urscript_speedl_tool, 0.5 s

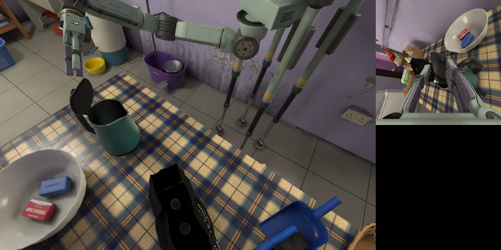R -346 356 461, 11 47 -88, -60 74 31, 35. Camera 675, 0 82 57, 100 0 0

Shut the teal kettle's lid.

speedl(in_tool([0.024, 0.035, 0.095, 0.25, 0.09, 0.22]), a=5)
rq_move(181)
